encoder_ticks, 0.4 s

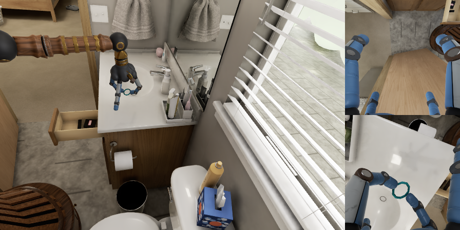R joints -53 53 88 90 127 85 34, 712 -209 260, 9 -6 -99, -34 94 -9, 34, tips 0 -28 163, 143 0 161, 0 25 163, -143 0 160. L joints -9 102 80 76 -100 -103 21, 703 576 738, 0 0 -100, 0 -100 0, 195, tips 0 110 179, 110 0 179, 0 -110 179, -110 0 179. Torso joints 528. Camera 63 -784 909, 68 30 -67, 51 -85 13
1443,2652,3053,3076,3498,3018,2436,34,0,-28,163,143,0,161,0,25,163,-143,0,160,1946,3213,2956,2914,914,879,2284,195,0,110,179,110,0,179,0,-110,179,-110,0,179,528

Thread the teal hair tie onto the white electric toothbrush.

1524,2679,2984,3079,3484,3022,2390,32,0,-27,162,144,0,159,0,24,162,-143,0,160,1946,3214,2956,2915,913,879,2282,195,0,110,179,110,0,179,0,-110,179,-110,0,179,528
